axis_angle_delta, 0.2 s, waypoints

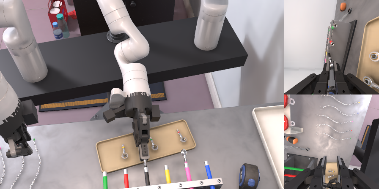R 494 -289 1016, 0 0 -100, -100 -6 0, 27. L 520 -31 897, 98 -12 -14, -15 -13 -98, 8. Camera 836 -104 1609, -56 13 -82, 23 97 -1

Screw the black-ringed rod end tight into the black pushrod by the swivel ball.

right position: 0.0 0.0 0.0
left position: 0.0 0.0 0.0; rotation: 0.98 -0.10 -0.18 8.2; gripper: 2.5
